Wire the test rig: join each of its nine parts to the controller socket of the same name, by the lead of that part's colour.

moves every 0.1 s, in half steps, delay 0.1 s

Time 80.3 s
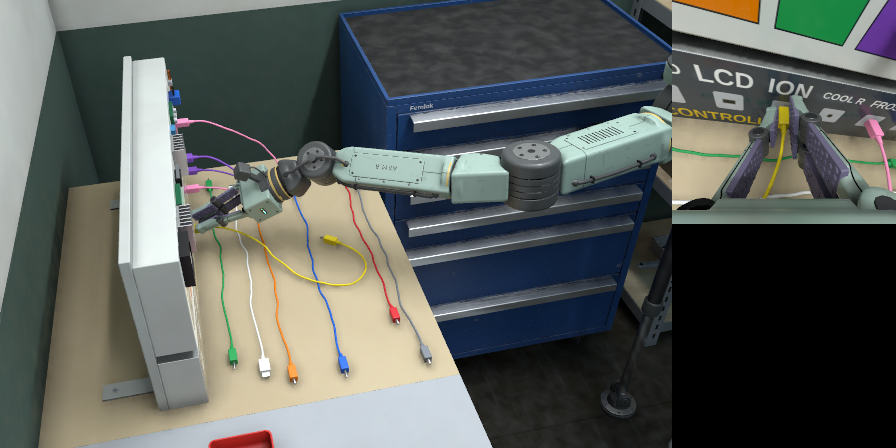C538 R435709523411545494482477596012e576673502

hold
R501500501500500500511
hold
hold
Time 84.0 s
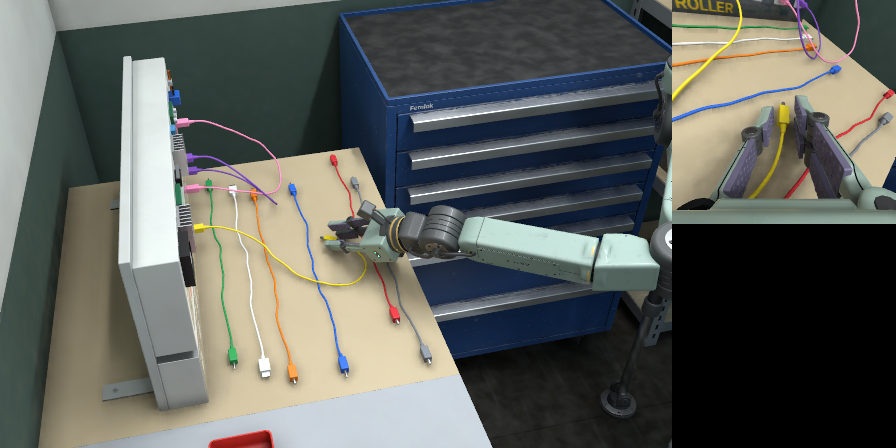C538 R496720522428545553542469585023e624683458

hold
R500502500500500500477
hold
hold
hold
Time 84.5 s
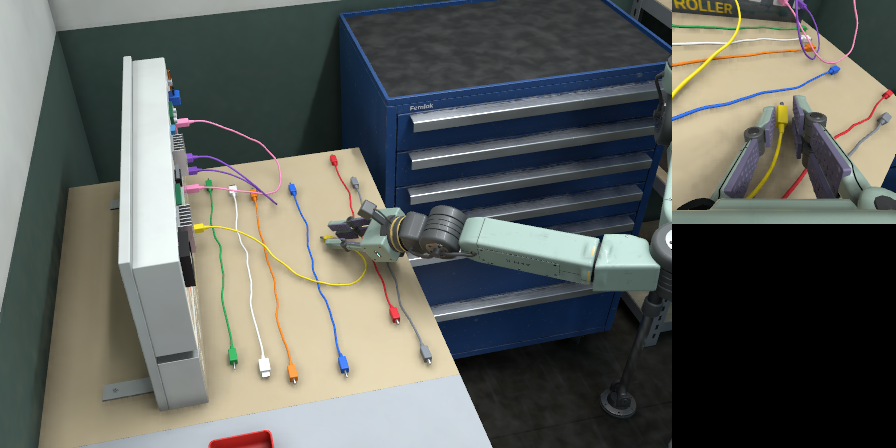C538 R496720523428544553543468585016e625684458

hold
hold
hold
hold
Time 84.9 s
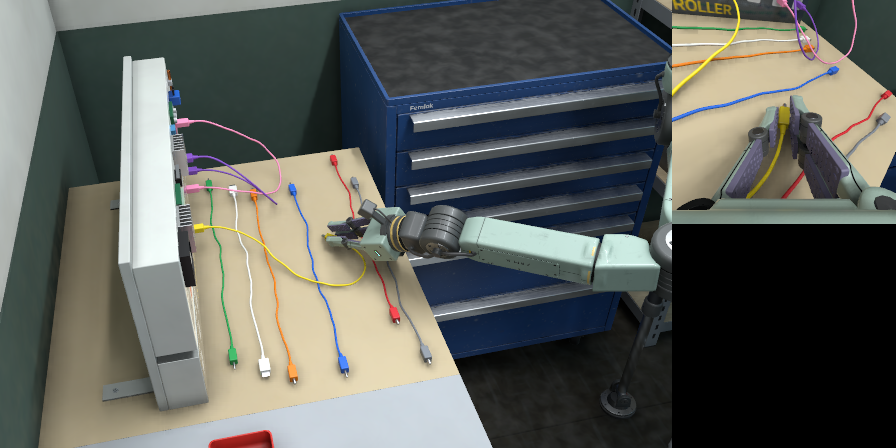C538 R496720523428544553543469585012e625684458

hold
hold
R492480494499498499500
R482454493499494499500
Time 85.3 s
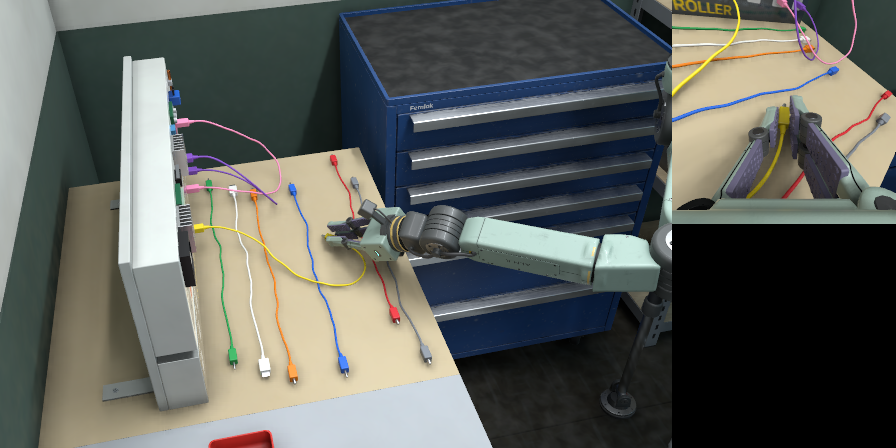C538 R496719523428544553543468585012e625684458

R467440510497490500500
R460450531496484501500
R456456541496482501500e443382534
R455456545496482501500e448430535
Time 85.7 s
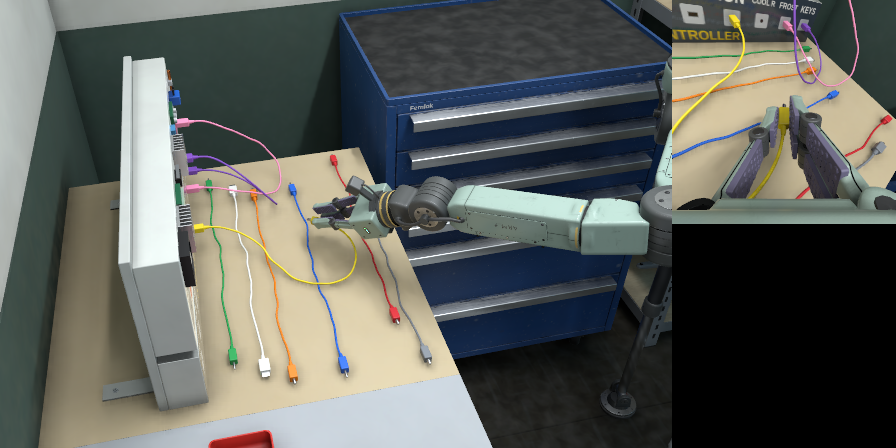C538 R488708527423546544534471590012e615662462

R453458544496480501500
R449458548497478503500
R442452552497474503500
R433444561494470503500e419514560
